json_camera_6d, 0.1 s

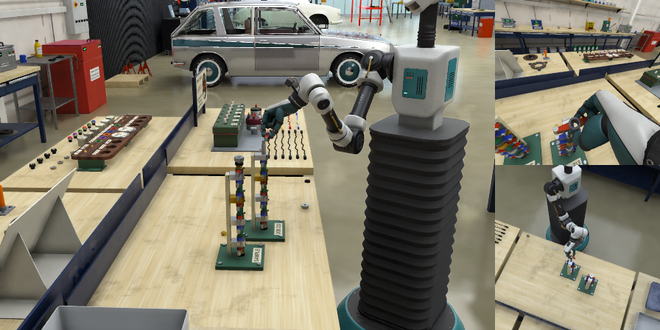R 70 -108 1765, -33 94 -6, -73 -22 65, 11, tips 15 28 124, 15 62 126, 6 45 63, -10 43 56, -22 42 51. Base. Camera 1587, -1 -95 -32
{"arm": {"position": [0.070, -0.108, 1.765], "rotation": [-0.602, -0.259, -0.755, -0.726, -0.216, 0.653], "gripper": 0.011, "thumb": [0.015, 0.028, 0.124], "index": [0.015, 0.062, 0.126], "middle": [0.006, 0.045, 0.063], "ring": [-0.010, 0.043, 0.056], "little": [-0.022, 0.042, 0.051]}, "base": [0.000, 0.000, 0.000]}

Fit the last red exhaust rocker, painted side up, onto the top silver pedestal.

{"arm": {"position": [0.059, -0.105, 1.767], "rotation": [-0.602, -0.260, -0.755, -0.726, -0.216, 0.653], "gripper": 0.000, "thumb": [0.016, 0.038, 0.121], "index": [0.017, 0.052, 0.123], "middle": [0.006, 0.045, 0.063], "ring": [-0.010, 0.043, 0.056], "little": [-0.022, 0.042, 0.051]}, "base": [0.000, 0.000, 0.000]}
